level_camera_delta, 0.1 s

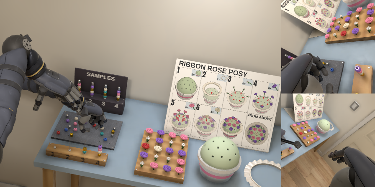R -150 800 1087, 0 100 0, 98 0 17, 96, tips 15 -12 123, 21 106 124, 4 106 125, -13 107 122, -28 104 102. L -58 1075 1334, 0 100 0, -84 0 -55, 9, tips 18 -30 107, 18 -65 108, 6 -43 74, -10 -41 65, -22 -39 59. Camera 1162, 6 56 83, 99 -11 0

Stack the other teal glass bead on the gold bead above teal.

R500500501 L516528542500488500499t500500500i500500500m500500500r500501501l500500500
